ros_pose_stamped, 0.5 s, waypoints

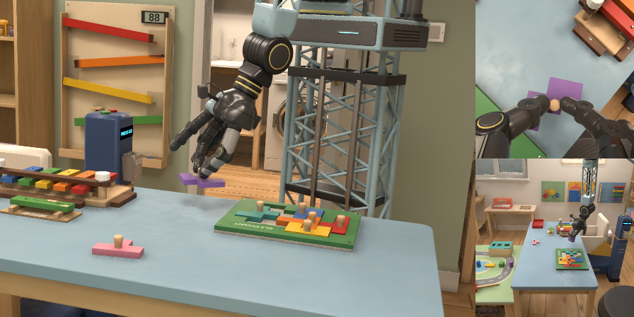R 582 50 94, 38 -27 -89, -42 -90 9, 11, tips 0 -18 175, 30 106 171, 0 16 178, -30 100 174. Camera 1534 885 388, -77 -60 -21, -62 78 6
pose: {position: {x: 0.5824, y: 0.0499, z: 0.0942}, orientation: {x: 0.950, y: -0.201, z: 0.218, w: 0.096}}
gripper: {position: 0.0108}
thumb: {thumb_x: 0.0000, thumb_y: -0.0182, thumb_z: 0.1755}
index: {index_x: 0.0303, index_y: 0.1065, index_z: 0.1707}
middle: {middle_x: 0.0000, middle_y: 0.0159, middle_z: 0.1779}
ring: {ring_x: -0.0303, ring_y: 0.1000, ring_z: 0.1736}

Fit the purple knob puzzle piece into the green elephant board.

pose: {position: {x: 0.5651, y: 0.0859, z: 0.0941}, orientation: {x: 0.965, y: 0.114, z: 0.237, w: 0.018}}
gripper: {position: 0.0000}
thumb: {thumb_x: 0.0000, thumb_y: -0.0137, thumb_z: 0.1738}
index: {index_x: 0.0303, index_y: 0.1035, index_z: 0.1727}
middle: {middle_x: 0.0000, middle_y: 0.0091, middle_z: 0.1757}
ring: {ring_x: -0.0303, ring_y: 0.0997, ring_z: 0.1736}
